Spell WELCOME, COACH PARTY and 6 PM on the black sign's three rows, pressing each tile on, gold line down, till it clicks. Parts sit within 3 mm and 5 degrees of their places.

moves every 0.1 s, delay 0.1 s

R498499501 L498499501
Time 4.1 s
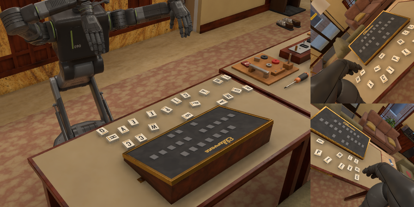C534 R439671618500600500546500411096t515488623i521606624m504606625r487607622l472604602e354641613 L529671661500600500454500589096t515512623i521394624m504394625r487393622l472396602e531669744

hold
Li501500500r500511501l500502501
R499499500 L499498500i502500500m501500500r500542494l502524507
Li502500500m502500500r502563467l506554496
Lr503549448l507560468
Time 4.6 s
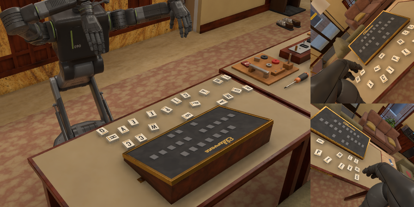C534 R439671618500600500546500411096t515488623i521606624m504606625r487607622l472604602e354641613 L529671661500600500454500589096t515512623i523395624m505394625r487425619l473413608e531669744

Lr502521458l504536455
Ll501509466
Ll500499487
Lr500499495l501500495
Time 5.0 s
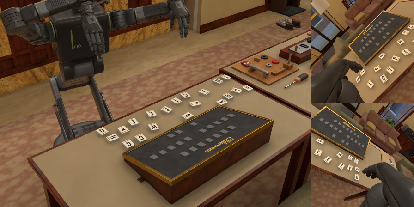C534 R439671618500600500546500411096t515488623i521606624m504606625r487607622l472604602e354641613 L529671661500600500454500589096t515512623i523394624m506394625r490461570l478462564e531669744

Lr500499496l501500497 B504499499
B513498496
B526496492
B538494488
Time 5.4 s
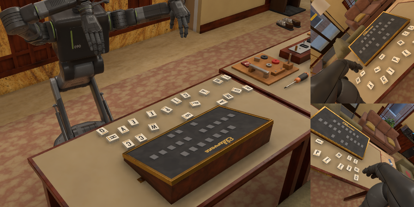C534 R439671616500600500546500411096t515488623i521606624m504606625r487607622l472604602e355641611 L529670659500600499454500589096t515512623i523394624m506394625r490460566l479461560e532669742

B548492486
B555491484
B558491483
B557491483
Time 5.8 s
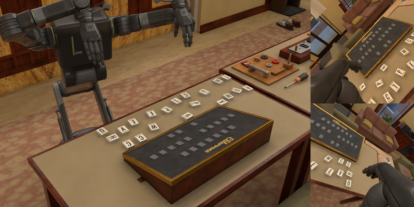C534 R441671593500600500542500409096t515488623i521606624m504606625r487607622l472604602e356641595 L533671632500600500458500591096t515512623i523394624m506394625r490460566l479461560e539669718

B553492484
B546493486
B537494488
B525496492
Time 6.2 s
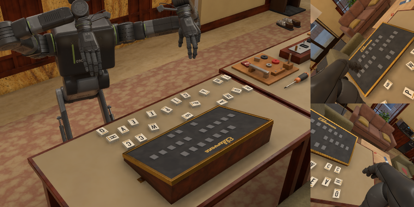C534 R442672570500600500538501407096t515488623i521606624m504606625r487607622l472604602e358641576 L536671605500600500462499593096t515512623i523394624m506394625r490460566l479461560e546669691

B512498496
hold
hold
hold
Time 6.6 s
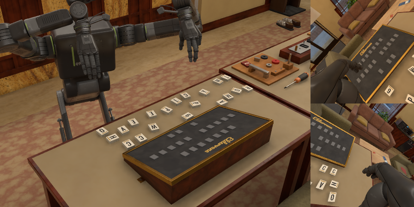C534 R442671566500600500537500407096t515488623i521606624m504606625r487607622l472604602e358640570 L536671600500600500463500593096t515512623i523394624m506394625r490460566l479461560e547669682

hold
hold
hold
hold
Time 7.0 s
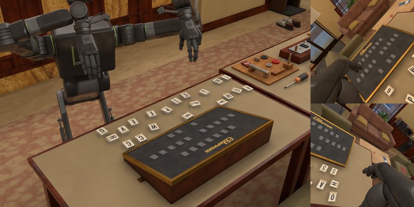C534 R442672566500600500537500407096t515488623i521606624m504606625r487607622l472604602e358641570 L536671600500600500463500593096t515512623i523394624m506394625r490460566l479461560e547669682

hold
hold
hold
L504503506500499500500t500496501i500507501m500504500
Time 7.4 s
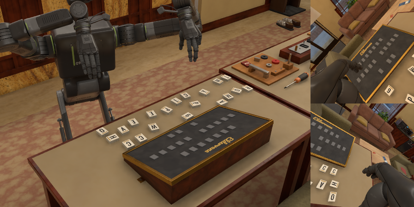C534 R442671566500600500537500407096t515488623i521606624m504606625r487607622l472604602e358641570 L536671600500600500463500593096t515512623i523394624m506394625r490460566l479461560e547669682

L510509515500498500500t500490501i500513501m500510500
L519516527500496500500t500489501i501514500m500512500
L525522535500495500500t500487500i501510500m500512500
L529526540500494500500t500495500i500505500m500505500
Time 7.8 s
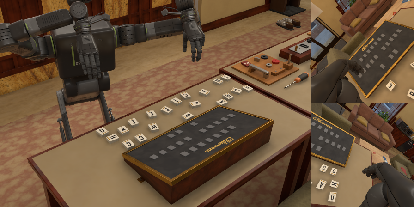C534 R442671566500600500537500407096t515488623i521606624m504606625r487607622l472604602e358641570 L542676607500600500460500592079t515501624i524409625m506405625r490460566l479461560e547673689

L529527540500494500500t500495500m500505500
L529526539500494500500t500495500i500503500l500500499
L529526539500494499500t500484500i500508500m500507499r500499498l500500498
L529527540500494499500t500497500i500501500m500502500r500499500l500499500
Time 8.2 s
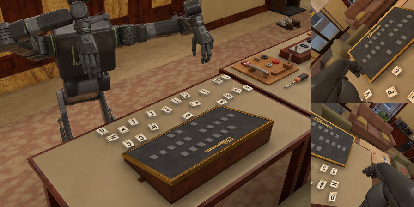C534 R442671566500600500537500407096t515488623i521606624m504606625r487607622l472604602e358641570 L554687623499600500452500588065t515493624i524414625m506412625r490460566l479461559e544681708

L529527540500494500500t500504500i500497500r500500501l500500501e482517538
L529527539500494500500i500495500l500500501
L529527538500494500500m500499500
L529527538501494500500
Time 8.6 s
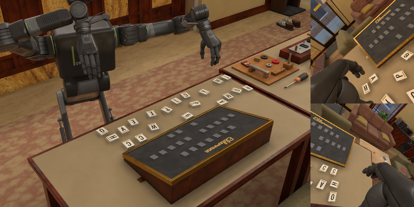C534 R442671566500600500537500407096t515488623i521606624m504606625r487607622l472604602e357641570 L567699640500600500445500583065t515493625i524413625m506413625r490460566l478461560e536688724

L529528538501494500500
L529528538500494499500e480510523
L529529538500494499500e481511520
L529529537500494499500e485511515
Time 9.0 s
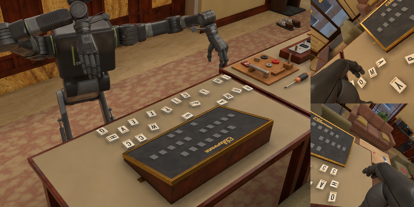C534 R442671566500600500537500407096t515488623i521606624m504606625r487607622l472604602e357641570 L579711656500600500438500578066t515494625i524413625m506413625r490460566l478461560e527692735

L528530537500494500500
L528531536500494500500
L527532536500494500500
L524531531500495499500
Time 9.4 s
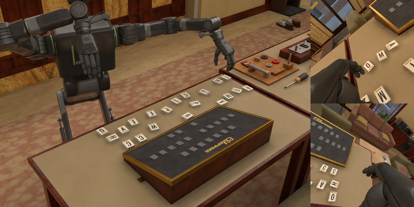C534 R442671566500600500537500407096t515488623i521606624m504606625r487607622l472604602e357641570 L591724671499600500432500573066t515494625i524413625m506413625r490460566l478461560e521695740

L520529527501496499500
L513523517501497499500e498506500
L507515509
L502507503
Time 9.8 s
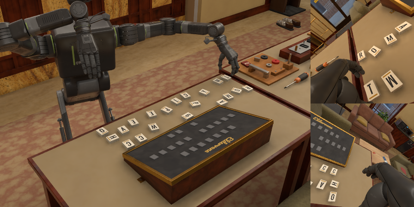C534 R442671567500600500537500407096t515488623i521606624m504606625r487607622l472604602e357641570 L598736681500600500428500569066t515494625i524413625m506413625r490460566l478461560e519697742

L500501500
hold
hold
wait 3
L499497499
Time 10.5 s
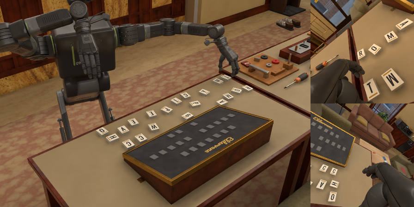C534 R442671566500600500537500407096t515488623i521606624m504606625r487607622l472604602e357641570 L599737681500600500428500569066t515494625i524413625m506413625r490460566l478461560e519698742

hold
hold
L499499499
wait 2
L498508499t500495500i500505500m500505500
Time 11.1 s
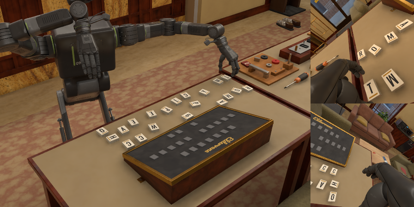C534 R442671566500600500537500407096t515488623i521606624m504606625r487607622l472604602e357641570 L599737681500600500428500569066t515494625i524413625m506413625r490460566l478461560e519698742

L498517499
L499518500t500495500i500505500m500505500
L499513500499500500500t500496500i500505500m501505500
L499508500t500496500i500505500m501505500
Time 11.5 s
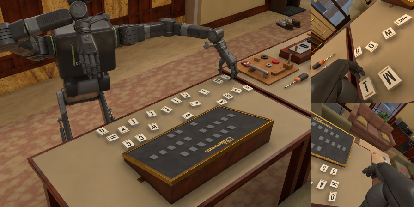C534 R442671566500600500537500407096t515488623i521606624m504606625r487607622l472604602e357641570 L599743681500600500428500569056t515489625i524418625m506418625r490460566l478461560e518699742

L499504499t500496500i500505500m500505500
L499501499t500496500i500505500m500505500
Lt500496500i500505500m500505500
Lt500496500i500505500m500505500
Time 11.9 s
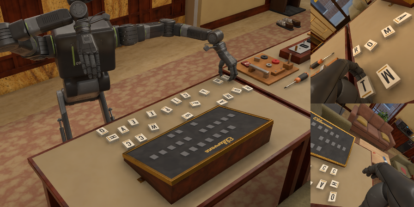C534 R442671566500600500537500407096t515488623i521606624m504606625r487607622l472604602e357641570 L598745681500600499428500569045t515484625i524425625m506425625r490460566l478461560e518699742

Lt500499500i500501500m500501500
Lt500490498i500504499m500503498r500500498l500500499
Lt501481496i499507498m500507497r500500497l501500497
Lt502476495i499511498m499510497r500500497
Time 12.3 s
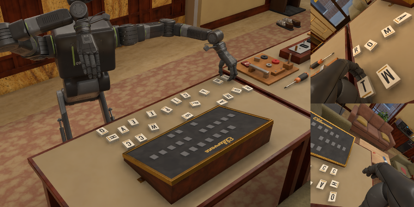C534 R442671566500600500537500407096t515488623i521606624m504606625r487607622l472604602e357641570 L598745681500600499428500569042t515483624i524426625m507426625r490460565l478461559e518699742

Lt502478495m499511497r500500497l501499497
Lt502477495i499513498m499512497r500500497
L499494499r500500497l501500498
L499485499r500500497l500500498
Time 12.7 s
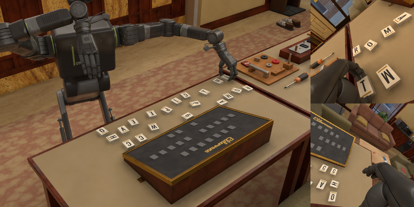C534 R442671566500600500537500407096t515488623i521606624m504606625r487607622l472604602e357641570 L598745681500600499428500569041t515482624i524427625m506427625r490460561l479460556e518699742

L494477489e503497498
L484474473499500499500m500511497r500499497l500500498e504499497
L476476458499501499500
L472482451499501499500l500499498
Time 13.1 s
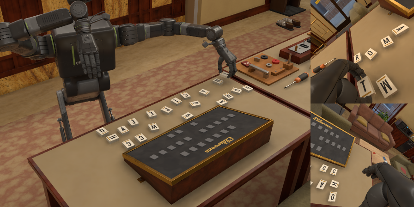C534 R442671567500600500537500407096t515488623i521606624m504606625r487607622l472604602e357641570 L595736674501600498428502569041t515482624i524427626m506427625r490459558l479460553e519698742

L472486449498501498500
L472489449498501498500r500499499e514494489
L471490449498501499500e518495484
L471490448498501499500r499499499l500499499e521494480
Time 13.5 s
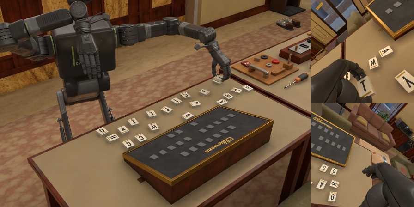C534 R442671566500600500537500407096t515488623i521606624m504606625r487607622l472604602e357641570 L584731654503600497429505570041t515482624i524427626m506427625r490458557l478459552e523695739

L471491448498501499500e522492477
L471491449498501498500e523490474
L471492450498501498500e523488471
L471492449498502499500e524487466
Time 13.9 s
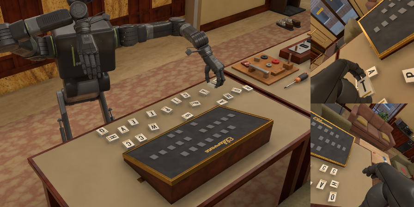C534 R442671566500600500537500407096t515488623i521606624m504606625r487607622l472604602e358641570 L572728632505600494430508571041t515482624i524427626m506427625r490458556l478458551e531692730

L471493449498501499500
L471494449498501498500
L471494449
L471494450499501498500e518483451
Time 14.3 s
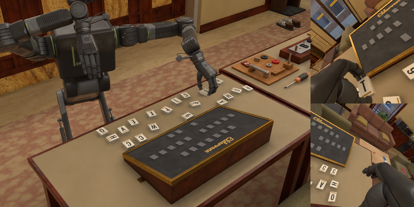C534 R442671566500600500537500407096t515488623i521606624m504606625r487607622l472604602e358641570 L561726611507599492431511572041t515482624i524427626m506427625r490458556l478458551e541687714

L471493449498501498500e515483448
L471494449498501498500e511483445
L471495449498501499500e507484444
L471494449498501498500
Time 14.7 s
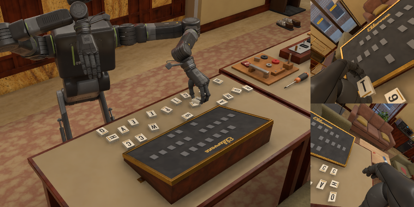C534 R442672566500600500537500407096t515488623i521606624m504606625r487607622l472604602e358641570 L550724590509599490433514573041t515482624i524427626m506427625r490458556l478458551e548680693

L471494450498501498500
L470495450498501498500
L471496450498501498500
L471496450498502498500e486491445
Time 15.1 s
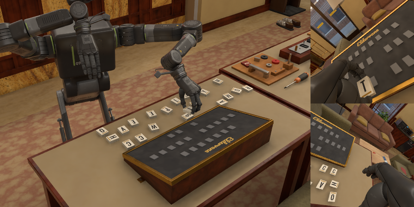C534 R442671566500600500537500407096t515488623i521606624m504606625r487607622l472604602e358641570 L538722569512599488434517573041t515482624i524427626m506427625r490458556l478458551e547675669

L471497449e482493445
L471496449498501498500e479494448
L471498450497501498500e476498450
L472498450e472499451
